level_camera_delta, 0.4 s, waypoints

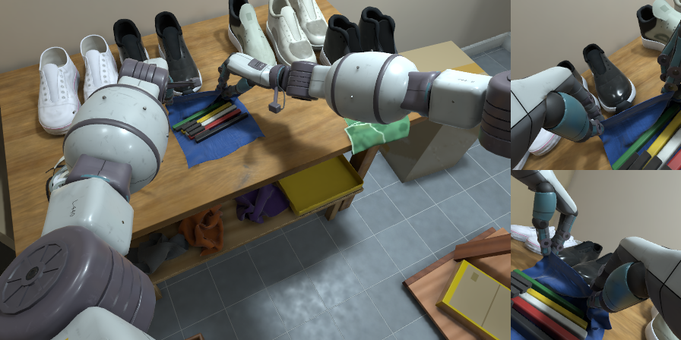R -80 677 731, -55 80 22, -64 -58 50, 0, tips 21 47 155, 30 62 155, 6 60 155. L -223 659 673, 1 98 21, 31 20 -93, 0, tips 22 -52 154, 30 -67 156, 6 -60 154. Base. Camera 1495, 1 83 56, 100 -1 0

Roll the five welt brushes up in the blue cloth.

R502501508504488507500t502521493i499490496m500496498 L495509509496494502500t501485494i499513495m500504498 B500500500
